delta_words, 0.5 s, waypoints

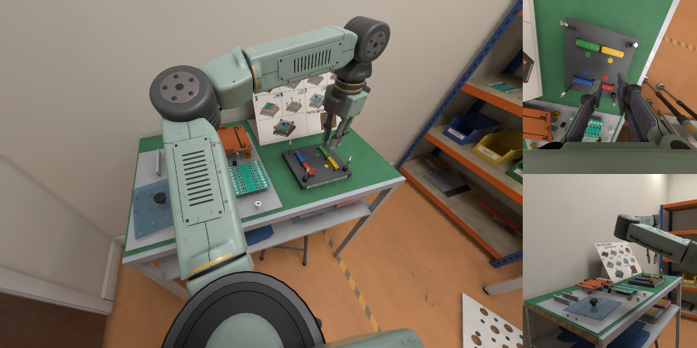R 204 355 456, 1 100 0, 53 0 -85, 25. Base. Camera 503, 0 74 67, 100 0 0

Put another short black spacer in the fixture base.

R left 164 down 4 away 19 ccw 35
